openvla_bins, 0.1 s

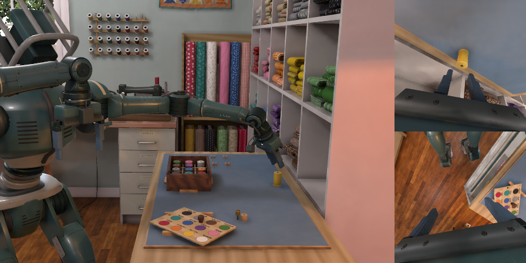R -303 48 1101, -1 98 22, 65 -16 74, 110. L 301 118 1598, 44 80 41, -45 -20 87, 36. Base. Camera 560, 1 -98 -22

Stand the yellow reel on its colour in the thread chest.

128 128 128 128 128 128 255 128 131 129 128 128 128 101 128 128 128
